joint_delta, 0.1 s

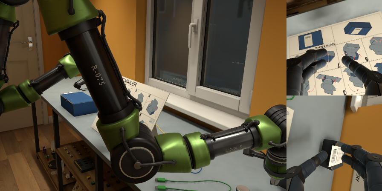R joints 26 14 89 14 -91 -51, 643 -361 137, 76 38 -53, 46 26 85, 26, tips 0 -22 146, 12 21 146, -12 21 147. L joints -9 -23 143 -43 -86 -103, 398 257 207, 42 0 -91, 31 94 14, 28, tips 0 23 145, 12 -22 147, -12 -22 146. Torso joints 633. Base. Camera -68 -687 533, 55 79 -28, 82 -57 2

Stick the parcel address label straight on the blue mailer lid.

R515552381591551591501t500500500i500500501m500501500 L500500500500500500501t500500500i500500500m500500500 B500500500
